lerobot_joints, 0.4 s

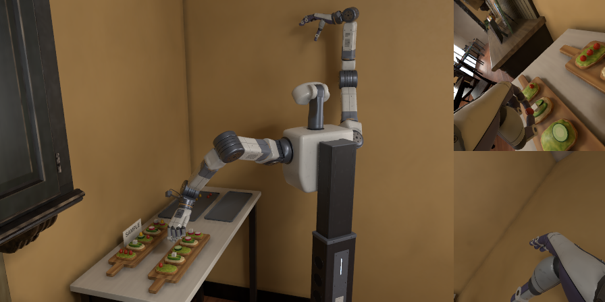R joints 148 19 -29 46 67 -102 11, 375 -179 955, 58 37 -72, 63 36 69, 96, tips 15 -12 123, 21 106 124, 4 106 125, -13 107 122, -28 104 102. L joints 59 128 -106 114 56 -67 133, 54 684 99, 0 0 -100, 65 -76 0, 4, tips 18 -33 106, 18 -59 108, 7 -44 67, -10 -42 60, -21 -40 54. Torso joints 780. Base. Camera -1402 1079 871, 89 -39 -25, -41 -91 -2
{"right_j1.pos": 148.0, "right_j2.pos": 18.8, "right_j3.pos": -29.3, "right_j4.pos": 45.7, "right_j5.pos": 67.4, "right_j6.pos": -102.0, "right_j7.pos": 10.5, "right_grip.pos": 100, "right_thumb_x.pos": 14.9, "right_thumb_y.pos": -12.0, "right_thumb_z.pos": 123.1, "right_index_x.pos": 21.1, "right_index_y.pos": 105.6, "right_index_z.pos": 124.2, "right_middle_x.pos": 3.9, "right_middle_y.pos": 106.3, "right_middle_z.pos": 125.3, "right_ring_x.pos": -12.5, "right_ring_y.pos": 106.7, "right_ring_z.pos": 121.6, "right_little_x.pos": -28.1, "right_little_y.pos": 104.4, "right_little_z.pos": 102.2, "left_j1.pos": 58.6, "left_j2.pos": 128.3, "left_j3.pos": -105.6, "left_j4.pos": 113.9, "left_j5.pos": 56.0, "left_j6.pos": -66.5, "left_j7.pos": 133.5, "left_grip.pos": 4, "left_thumb_x.pos": 17.8, "left_thumb_y.pos": -32.9, "left_thumb_z.pos": 106.1, "left_index_x.pos": 18.1, "left_index_y.pos": -59.2, "left_index_z.pos": 108.1, "left_middle_x.pos": 6.6, "left_middle_y.pos": -43.7, "left_middle_z.pos": 67.0, "left_ring_x.pos": -10.3, "left_ring_y.pos": -41.9, "left_ring_z.pos": 60.0, "left_little_x.pos": -21.2, "left_little_y.pos": -40.5, "left_little_z.pos": 54.1, "t1.pos": 780.1, "forward.pos": 0.0, "left.pos": 0.0, "turn_left.pos": 0.0}

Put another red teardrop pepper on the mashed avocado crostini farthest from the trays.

{"right_j1.pos": 147.8, "right_j2.pos": 18.9, "right_j3.pos": -29.2, "right_j4.pos": 46.1, "right_j5.pos": 67.4, "right_j6.pos": -102.0, "right_j7.pos": 10.7, "right_grip.pos": 100, "right_thumb_x.pos": 14.9, "right_thumb_y.pos": -12.0, "right_thumb_z.pos": 123.1, "right_index_x.pos": 21.1, "right_index_y.pos": 105.6, "right_index_z.pos": 124.3, "right_middle_x.pos": 3.9, "right_middle_y.pos": 106.3, "right_middle_z.pos": 125.3, "right_ring_x.pos": -12.6, "right_ring_y.pos": 106.7, "right_ring_z.pos": 121.6, "right_little_x.pos": -28.1, "right_little_y.pos": 104.3, "right_little_z.pos": 102.2, "left_j1.pos": 62.0, "left_j2.pos": 129.1, "left_j3.pos": -116.3, "left_j4.pos": 99.5, "left_j5.pos": 59.4, "left_j6.pos": -56.5, "left_j7.pos": 128.4, "left_grip.pos": 1, "left_thumb_x.pos": 17.7, "left_thumb_y.pos": -34.4, "left_thumb_z.pos": 105.2, "left_index_x.pos": 18.6, "left_index_y.pos": -55.9, "left_index_z.pos": 106.7, "left_middle_x.pos": 6.6, "left_middle_y.pos": -43.8, "left_middle_z.pos": 66.7, "left_ring_x.pos": -10.5, "left_ring_y.pos": -41.9, "left_ring_z.pos": 59.6, "left_little_x.pos": -21.5, "left_little_y.pos": -40.5, "left_little_z.pos": 53.2, "t1.pos": 780.8, "forward.pos": 0.1, "left.pos": 0.0, "turn_left.pos": 0.0}
